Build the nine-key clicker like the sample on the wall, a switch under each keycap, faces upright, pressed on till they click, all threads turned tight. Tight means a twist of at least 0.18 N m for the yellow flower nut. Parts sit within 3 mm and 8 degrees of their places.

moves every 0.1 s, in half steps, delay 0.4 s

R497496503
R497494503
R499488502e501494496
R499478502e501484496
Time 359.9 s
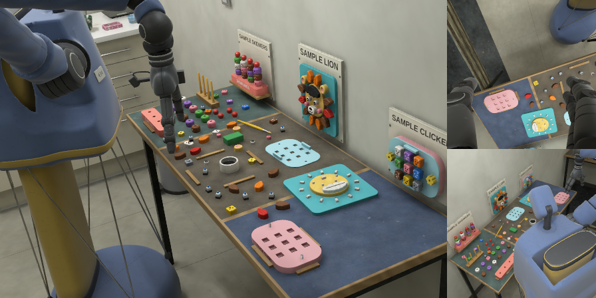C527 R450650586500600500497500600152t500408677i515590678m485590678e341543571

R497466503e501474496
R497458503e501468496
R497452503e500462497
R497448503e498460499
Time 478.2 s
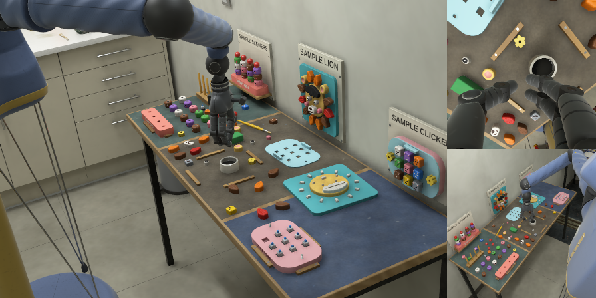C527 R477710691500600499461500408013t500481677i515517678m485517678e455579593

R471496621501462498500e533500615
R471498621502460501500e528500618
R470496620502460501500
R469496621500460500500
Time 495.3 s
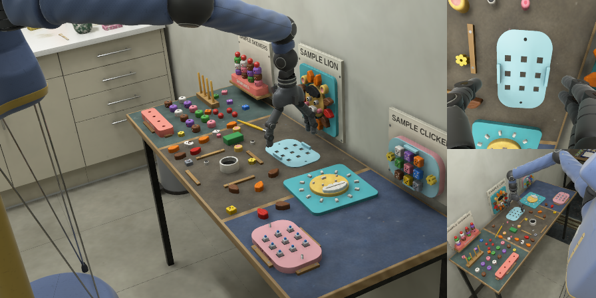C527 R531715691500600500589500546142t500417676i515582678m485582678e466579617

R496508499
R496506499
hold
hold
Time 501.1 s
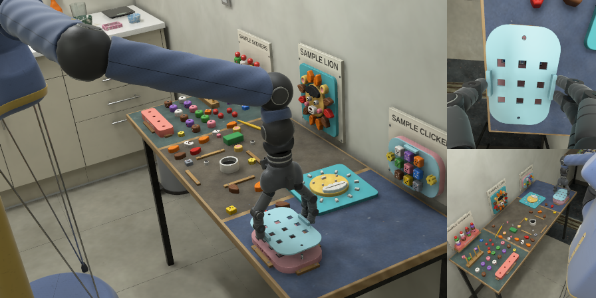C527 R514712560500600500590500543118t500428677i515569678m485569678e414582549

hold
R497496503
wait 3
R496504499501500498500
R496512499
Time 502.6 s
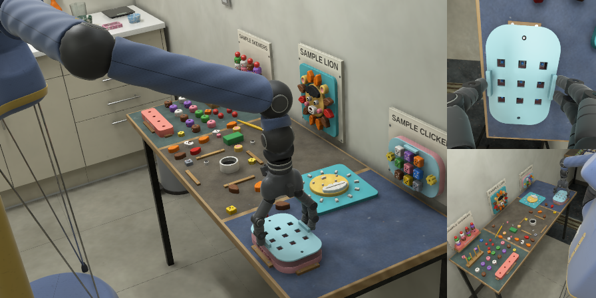C527 R514718560500600500590500543118t500428677i515569678m485569678e415582550

R497504500
R496502502
R496500502
hold
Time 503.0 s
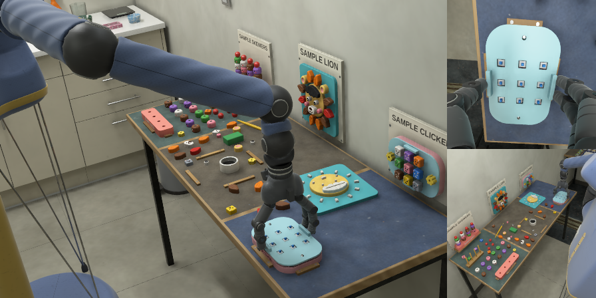C527 R514720560500600500590500543118t500428677i515569678m485569678e417582551

hold
Rt500517501i500487501m500487501
Rt500506501i500495501m500496501
Rt500499500i500501500m500501500
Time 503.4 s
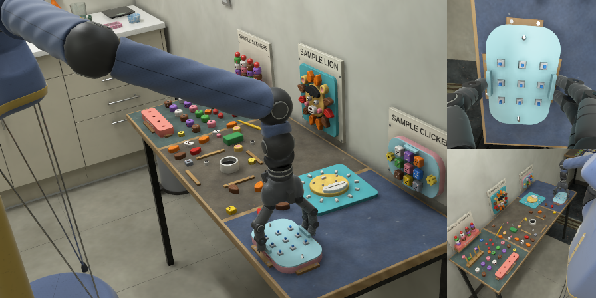C527 R514722560500600500590500543118t500428677i515569678m485569678e418582551

Rt500498500i500502500m500502500
Rt500497500i500503500m500503500
Rt500496500i500504500m500504500
Rt500497500i500504500
Rt500499500m500503500
R497494500
R497484500
R497474500
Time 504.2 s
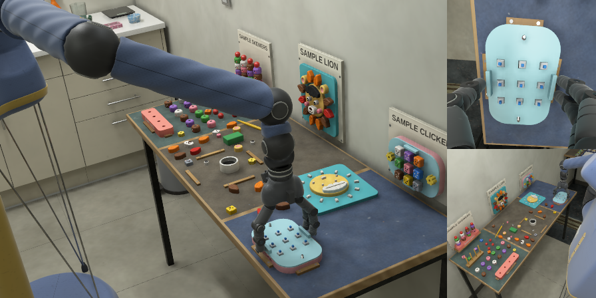C527 R514722560500600500590500543128t500423677i515573678m485573679e417582551

R496464502502500501500
R496462502
R497474500
R497488500
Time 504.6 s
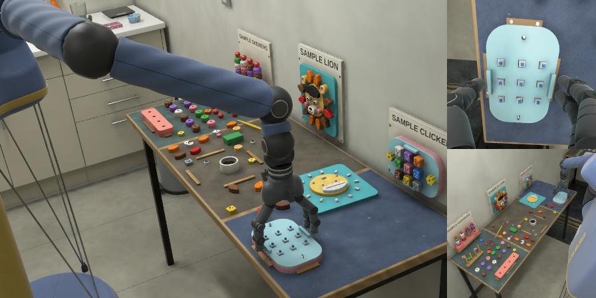C527 R515719560500600500590500543130t500422677i515575678m485575679e416582550

hold
hold
R492494516500490500500t500506500i500497500m500497500
R481492539500476500500t500514500i500489500m500489500e499506502
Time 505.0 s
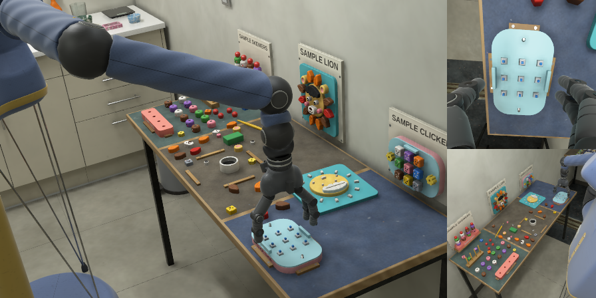C527 R514714560500600501590500543130t500422677i515575678m485575679e415582549

R466494570500458500500i500489500
R455496597500440500500i500489500m500489500
R449496611500432500500t500503500i500489500m500489500
R449496613500432500500t500503500i500489500m500489500e505500504
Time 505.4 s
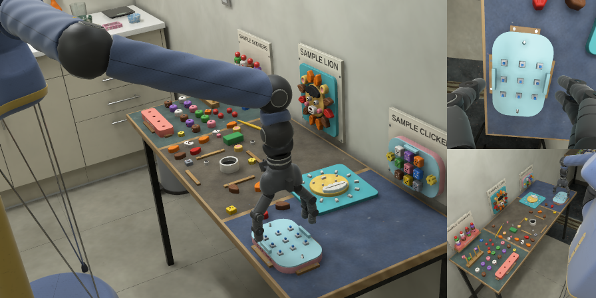C527 R514714563500600500588500548125t500426677i515573678m485574679e415581549

R448498612502432501500t500506500i500488500m500489500
R450498609502432501500t500508499i500488497m500489498
R451498612502430501500t500509500i500488492m500488493
R449496613502430501500t500508500i500488485m500488488e529498521
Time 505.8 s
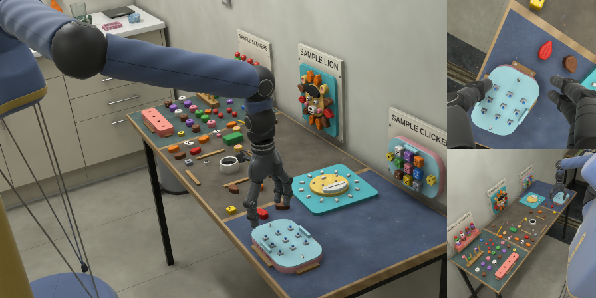C527 R504713584500600499558500582099t500436677i515558678m485559678e412581547

R449496611502432501500t500509498i500488485m500487484e531500522
R451496612502432501500t500512491i500489491m500489489e540498530
R450498609502432501500t500512486i500490496m500490494e542502534
R450498609502432501500t500512485i500496499m500493498
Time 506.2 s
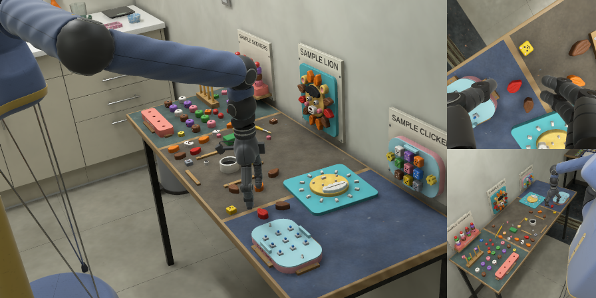C527 R492714611500600499502501600071t500447677i515540670m485541671e416580550

R449496611502432501500t500510490i500496499
R447496609502432501500t500507496i500498500m500498500
R450496609502432501500t500505499
R449496611502432501500t500505500
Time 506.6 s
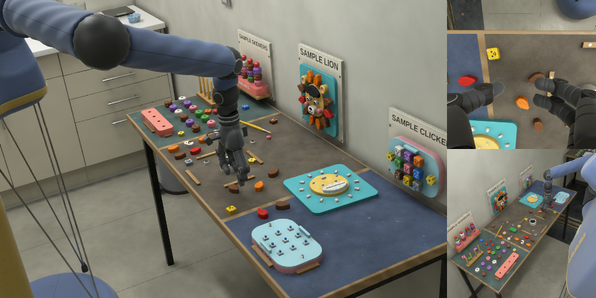C527 R483714633501600499457501590045t500461665i515528660m485529660e422580555

R449496611502432501500t500495503i500497499m500497499
R450496609502432501500t500502500i500499500m500499500
R450496609502432501500
R449496611502432501500e564504593
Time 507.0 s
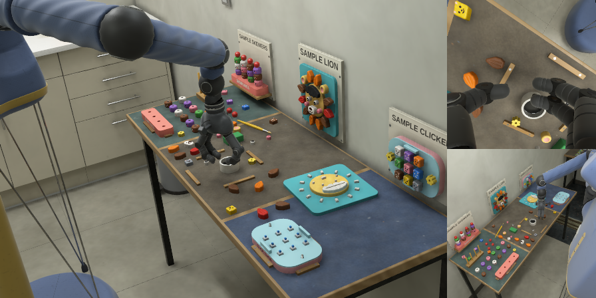C527 R472714657500600500417501556033t500470658i515526660m485526660e434580566

R450498609500432500500i500501500m500501500e563502600
R452496610500432500500e561500603
R449498608502432501500
R449496611502432501500
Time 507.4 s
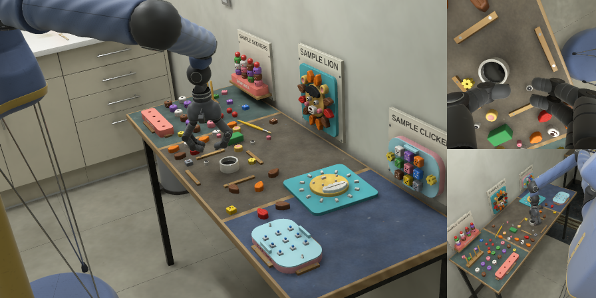C527 R460714684500600500400500499030t500472659i515525660m485525660e452581588

R449496611500432500500
R449498608500432500500e540502622
R450496609502430501500e531502623
R450496609502432501500e525502621
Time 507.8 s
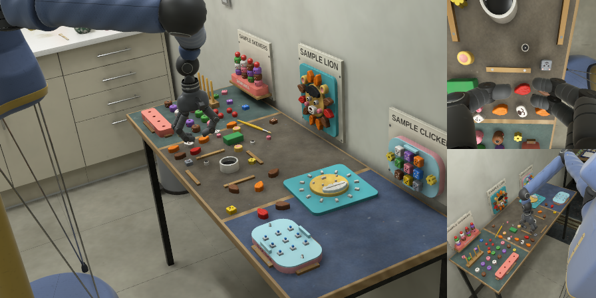C527 R450713709500600500414500449030t500473658i515526660m485526660e465582613

R451498602502436501500e517504619
R457498594501442498500e511502610
R469508567501458498500
R479516542502474501500
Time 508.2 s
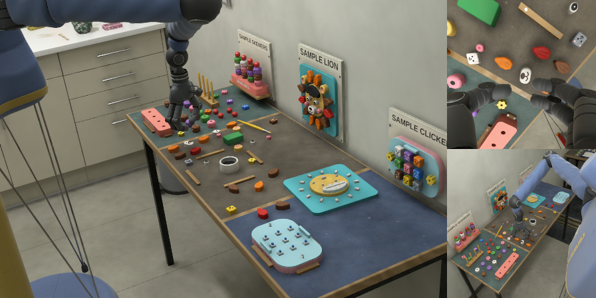C527 R439714733500600499452499412030t500473658i515526660m485526660e473582643

R489512517502488501500
hold
hold
R497498500
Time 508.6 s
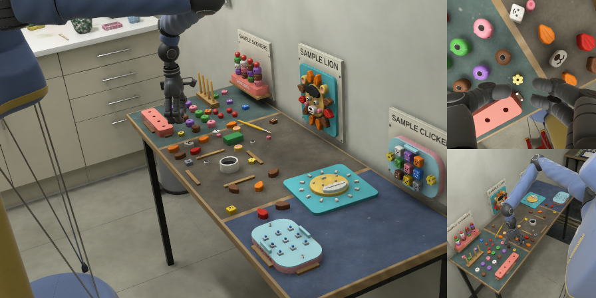C527 R432715748500600499482499402030t500473658i515526660m485526660e474583660

hold
hold
R498498499
hold
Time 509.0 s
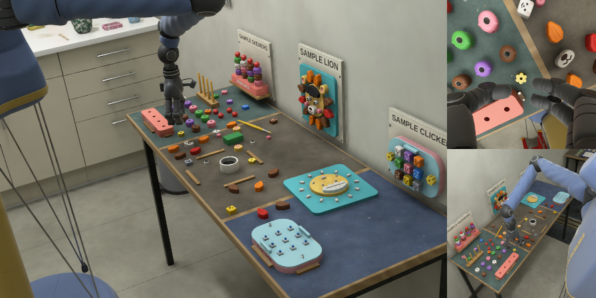C527 R432716750500600500485500401030t500473658i515526660m485526660e474584663

hold
hold
R496518502
R496540502
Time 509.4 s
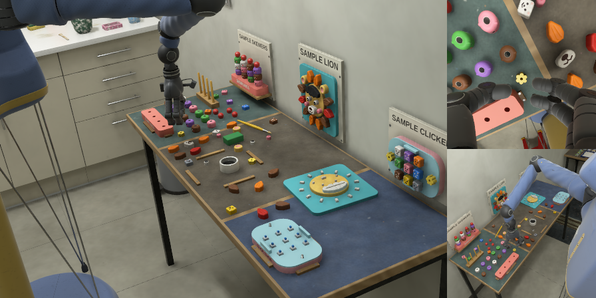C527 R432717750500600500485500401030t500473658i515526660m485526660e474584663

R497548500
R498544499
R498534499
R497520500e500508500
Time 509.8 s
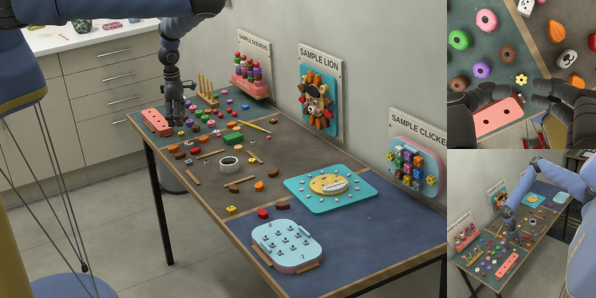C527 R432720750500600500485500401030t500473658i515526660m485526660e474585663

R497510500
R497506500
hold
hold
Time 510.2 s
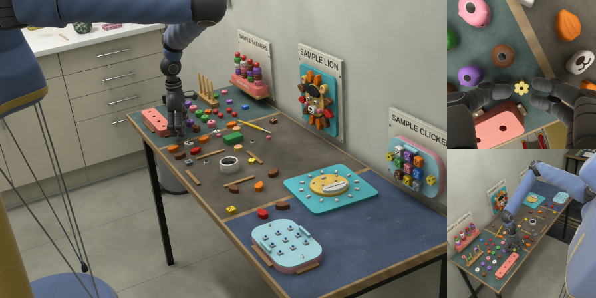C527 R432729750500600500485499401030t500473658i515526660m485526660e473592665

hold
hold
hold
hold
R496496499
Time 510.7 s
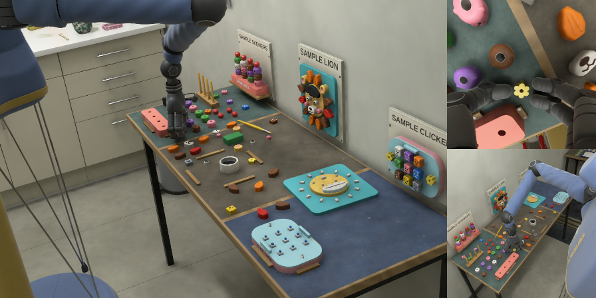C527 R432731750500600500485500401030t500473658i515526660m485526660e473592665

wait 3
Rt500505500i500495500m500495500
hold
Ri500495500m500495500
Rt500503500i500495500m500495500
Ri500495500m500495500
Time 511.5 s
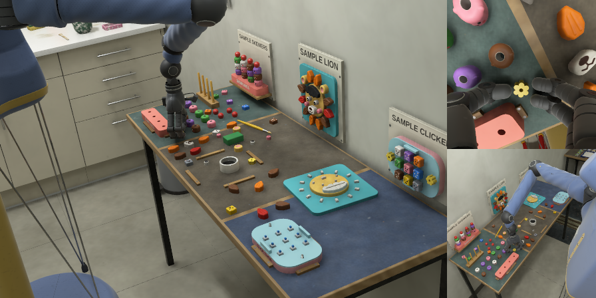C527 R432730750500600500485500401028t500474658i515525660m485525660e473592665

Rt500503500i500495500m500495500
Rt500503500i500495500m500495500
Rt500499500i500495500m500495500
Rt500498500i500495500m500495500
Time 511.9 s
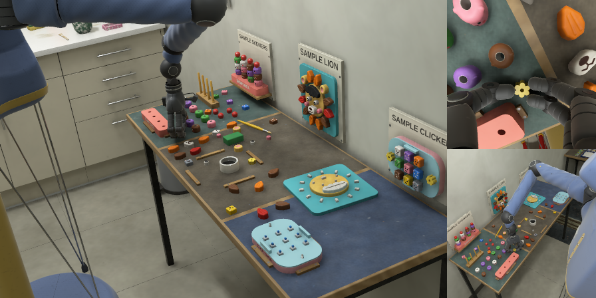C527 R432730750500600500485500401017t500479658i515518660m485518660e473592665

Ri500500499m500494500
Rm500494499
Rm500494499
Rt500506498i500496499m500497498
Rt500509497i500493498m500495497
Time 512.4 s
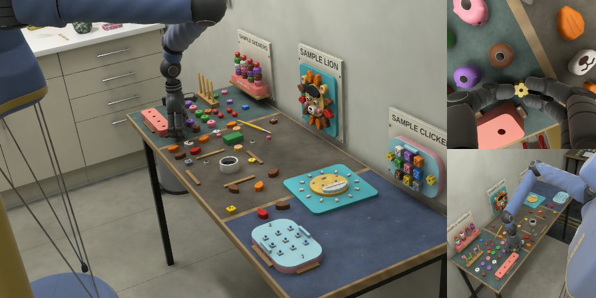C527 R432730750500600500485500401014t500478659i515514661m485514661e473592665

Rt500510495i500492497m500494495
Rt500510495m500493495
R498496499i500491496m500492495
R498488499
